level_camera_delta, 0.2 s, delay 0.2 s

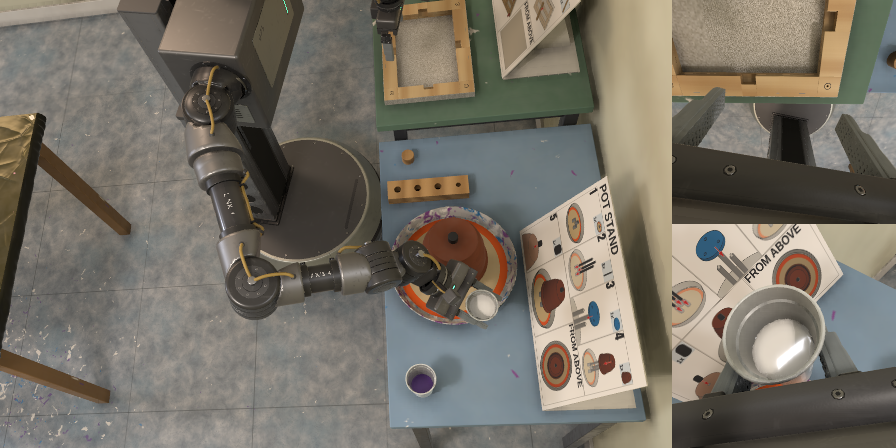R 95 1373 400, 74 59 -32, -52 20 -83, 53. L -70 1335 1090, 0 100 0, -21 0 -98, 110. Camera 1549, -14 90 40, 99 16 0

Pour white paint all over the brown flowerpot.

R486436576514488493495 L500500500500500500500
